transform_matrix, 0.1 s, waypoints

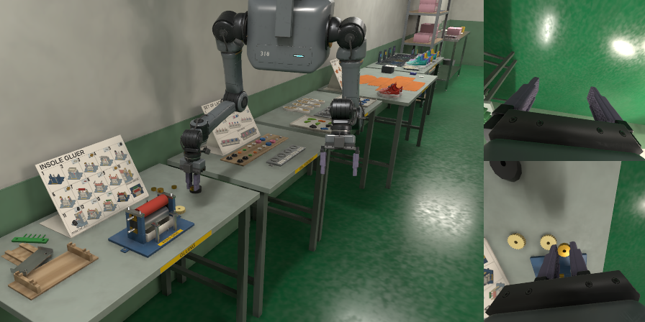R 294 -304 121, 1 0 -100, 15 99 0, 23. L 417 279 327, 34 8 -94, 2 100 9, 94. Base. Camera 1787 349 908, -89 -26 -38, -29 96 2
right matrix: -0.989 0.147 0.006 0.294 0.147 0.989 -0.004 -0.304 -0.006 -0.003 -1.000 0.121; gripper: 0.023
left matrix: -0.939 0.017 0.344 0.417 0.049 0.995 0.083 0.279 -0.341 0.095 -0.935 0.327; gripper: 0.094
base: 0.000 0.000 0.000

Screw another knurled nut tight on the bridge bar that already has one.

right matrix: -0.961 -0.277 0.000 0.357 -0.277 0.961 -0.004 -0.318 0.001 -0.004 -1.000 0.158; gripper: 0.010
left matrix: -0.939 0.017 0.344 0.417 0.049 0.995 0.083 0.279 -0.341 0.095 -0.935 0.328
base: -0.001 0.001 0.000
